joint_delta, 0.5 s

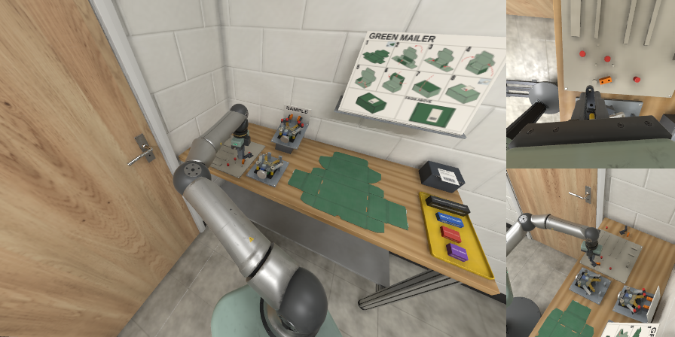R joints -33 71 -88 77 71 92 86, 646 -59 84, 0 0 -100, 76 -65 0, 14. Torso joints 479. Base. Head -21 44. Camera 9 121 627, 67 -26 -69, -36 -93 0

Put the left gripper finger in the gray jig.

R632487529437483496266486 E501500
